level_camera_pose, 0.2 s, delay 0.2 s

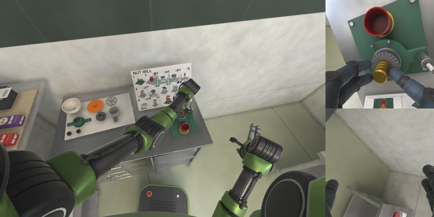R 413 671 257, 42 62 66, 34 -78 52, 126, tips 0 -75 146, 12 74 147, -12 74 147. L 132 795 499, 24 97 -4, -95 24 18, 25, tips 0 23 145, 12 -21 146, -12 -17 145. Base. Camera 918, 0 84 55, 100 0 0
R603668314542562566534422552126t500500500i500500500m500500500 L533699375524597496405524518025t500500500i500500500m500500500 B500500500

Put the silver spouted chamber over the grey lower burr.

L533699374515597518438524425029t500501501i500498500m500495501
